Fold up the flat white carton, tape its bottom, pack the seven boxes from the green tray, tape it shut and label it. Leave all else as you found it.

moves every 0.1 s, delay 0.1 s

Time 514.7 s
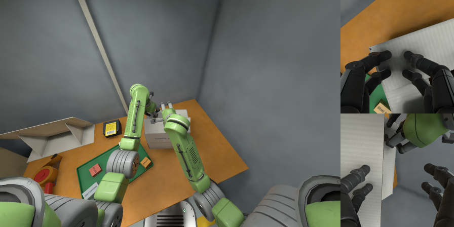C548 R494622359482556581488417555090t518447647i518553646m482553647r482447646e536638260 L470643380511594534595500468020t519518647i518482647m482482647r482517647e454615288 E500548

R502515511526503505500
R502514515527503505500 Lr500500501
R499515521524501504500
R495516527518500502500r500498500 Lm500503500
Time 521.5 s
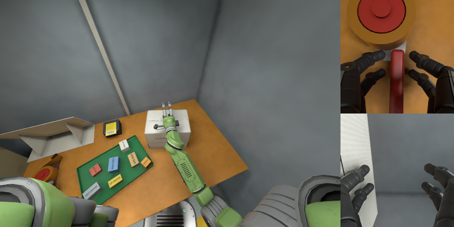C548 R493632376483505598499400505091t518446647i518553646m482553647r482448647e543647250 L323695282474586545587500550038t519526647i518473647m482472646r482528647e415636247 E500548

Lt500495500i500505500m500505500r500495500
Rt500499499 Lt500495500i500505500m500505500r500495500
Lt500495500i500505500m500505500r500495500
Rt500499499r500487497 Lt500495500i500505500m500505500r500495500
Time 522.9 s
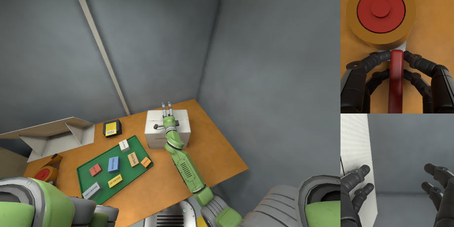C548 R493632376483505598499400505090t518447647i518553646m482553647r482447647e543647250 L323695282474586545587500550015t519515646i518484646m482484646r482515646e415636247 E500548

L504454504500505502500
L513447514501516506500e504496501
L525453524501525508500
L534457534502526509500
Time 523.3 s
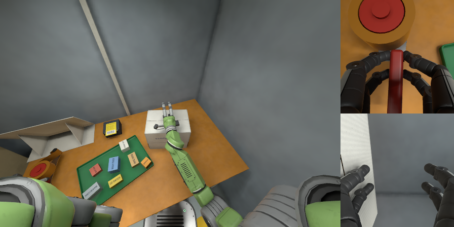C548 R494632376483505598498400505091t518446647i518553646m482553647r482448647e544646250 L327678286477585548593504537015t519514646i518484646m482484646r482514645e417633247 E500548

Rr500486497 L539461540503524509500
Rt500499499 L542463542503522508500
L543463543503521508500i500546467m500545469r500458471
Rt500500499 L544464543504521508500
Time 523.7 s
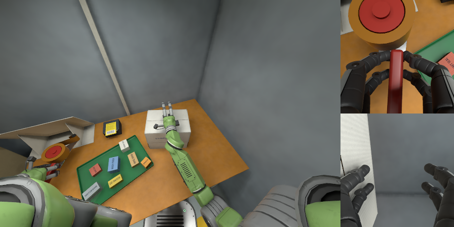C548 R493632375483505598499400505090t518447647i518553646m482553647r482447647e544647250 L343663301485582555599515506015t519514646i518484646m482484646r482514645e424633249 E500548

L544464543505521508500
L544464543505521509500
Rt500498500e501500498 L544464543505521510500e509500506
Rt500497500 L544464543506522510500
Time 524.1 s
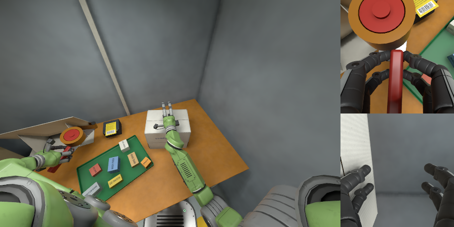C548 R493632375483505598499400505089t518448646i518553646m482553647r482447647e543647250 L361649319492578562594527479015t519515646i518484646m482484646r482514645e430632251 E500548

L544464543506522510500
L544464543507521511500
L544464543508521512500
L544464543508521512500
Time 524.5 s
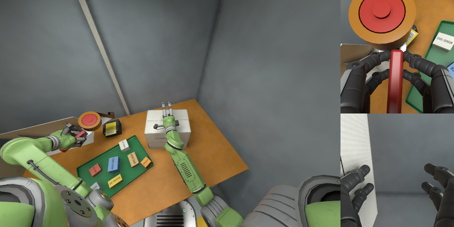C548 R493632375483506598499400505090t518447647i518553646m482553647r482447647e543646250 L379635336499573568578543455015t519515646i518484646m482484646r482514645e432631255 E500548

L544464543508521512500
L544465542509521512500
L544464542510520513500
L544464542510520513500
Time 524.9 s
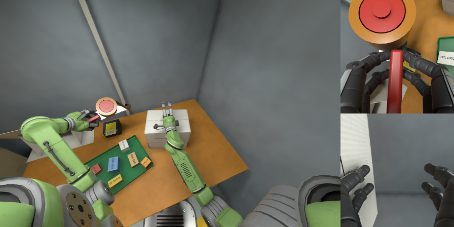C548 R493632375483506598499400505090t518447647i518553646m482553647r482447647e543646250 L397622353508567574553560441015t519515646i518484646m482483646r482514645e432629261 E500548

L544464542510519514500
L544464542511519514500
L543465542512519515500
L542465541514521517500
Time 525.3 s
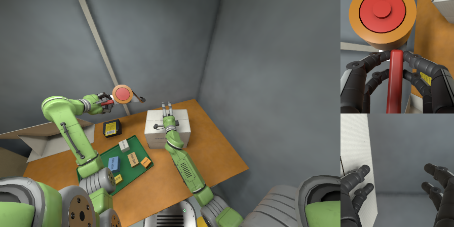C548 R493632375483506598499400505090t518447647i518553646m482553647r482447647e543646250 L415607371516559579522576439015t519515646i518484646m482483646r482514645e432625272 E500548

L538468537516522519500
Rr500486496 L530475528517523520500
L520483518518522521500
L509491508520521522500i500546466r500458472
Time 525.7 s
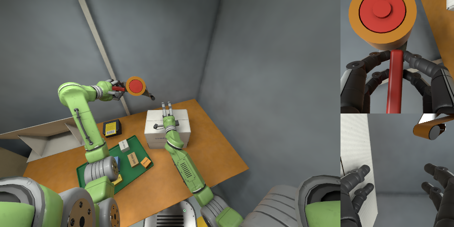C548 R493632375483506598499400506090t518447647i518553646m482553647r482448647e543646250 L430596385527548584481588456015t519515646i518484646m482483646r482514645e433622283 E500548

L502496501518517519500
L499498499510509510500
Rr500485497
L501498500501501499500
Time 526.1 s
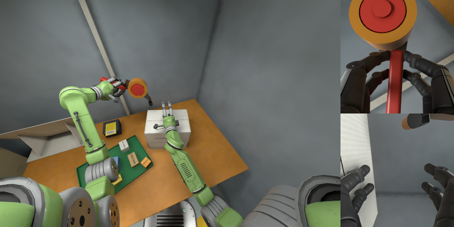C548 R493632375483505598499400505090t518447647i518553646m482553647r482448646e543646250 L431595386534538586455587479015t519515646i518484646m482483646r482514645e432625282 E500548

hold
Rr500485497
Rt499499499 L501499499503502502500
L501500499511508511500
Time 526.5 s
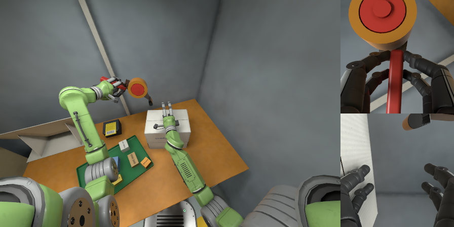C548 R493632375483505598499400505090t518447647i518553646m482553647r482447647e543646250 L431595386534538586455587480015t519515646i518484646m482483646r482514645e432625282 E500548

Rr500485497 L510499500515512518500
L534496502509509519500
Rt501498500e501500498 L558493505503503517500e525502510
L569492506500500516500
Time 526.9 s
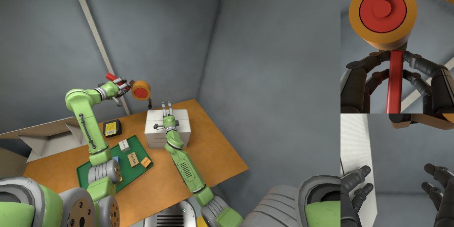C548 R494632375483505598498400505089t518448646i518553646m482553647r482446647e544646250 L440594387537534587434575498015t519515646i518484646m482483646r482514645e434628282 E500548

Rt501498500 L570492505499500516500
L568492504499500515500
L567493504499500515500
Rt500498499 L567493503500500516500
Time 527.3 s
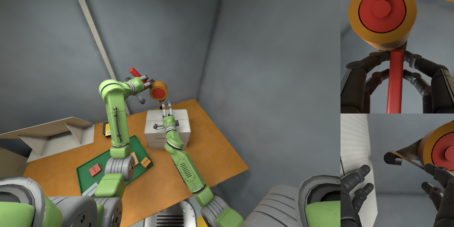C548 R493632375483505598499400505090t519447647i518553646m482553647r482447647e543646250 L468592389527543586418557498015t519515646i518484646m482483646r482514645e448626287 E500548

L567494501500500516500
L568496500500500516500
Rr500486496 L568497499499501515500
L567498498499501515500
